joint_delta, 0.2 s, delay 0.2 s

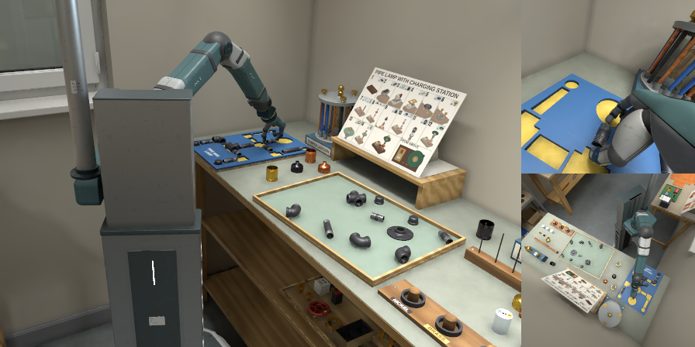R joints 40 52 86 4 34, 605 -415 34, 29 19 -94, 40 -91 -6, 32, tips 15 15 124, 15 79 125, 7 43 74. Torso joints 664. Base. Camera -1307 -174 743, 91 -10 -41, -9 -100 3

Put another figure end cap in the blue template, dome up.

R503457510533498493t500504500i500496499m500500499 B500500500
